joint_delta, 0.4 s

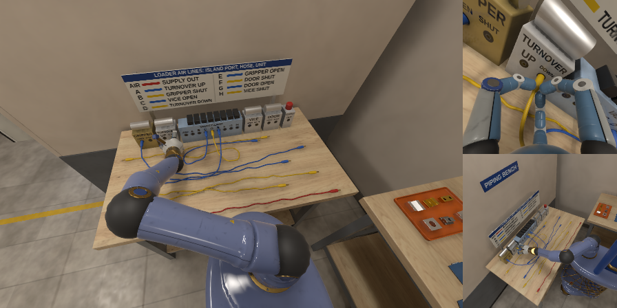R joints -74 67 -52 103 18 -24 125, 659 299 67, 91 11 -40, 16 -98 9, 10, tips 0 -16 133, 7 4 128, -13 8 133. Torso joints 544. Base. Head -12 52. Camera 13 136 712, 60 -13 -79, -21 -98 0

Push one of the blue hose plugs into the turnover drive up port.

R510349519611314436453514t500495500i510506503m496502500 B500500500
